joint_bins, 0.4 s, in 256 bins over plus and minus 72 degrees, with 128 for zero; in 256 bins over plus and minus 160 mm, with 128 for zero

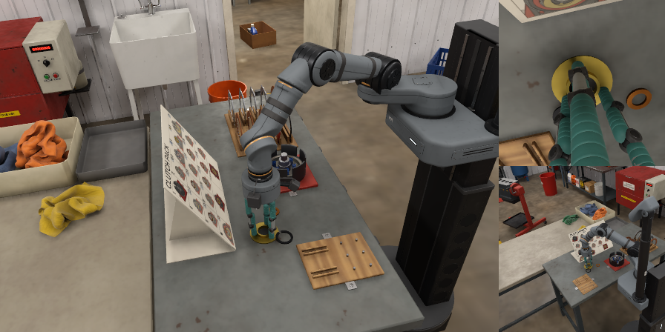R joints 20 -46 60 77 -13 50 -17, 609 147 898, -1 0 -100, 50 -87 0, 43. Torso joints 852. Base. Camera 771 960 1753, -13 -79 -60, -98 21 -6

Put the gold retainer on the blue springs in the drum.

127 133 128 123 126 133 122 75 128 128 128 128
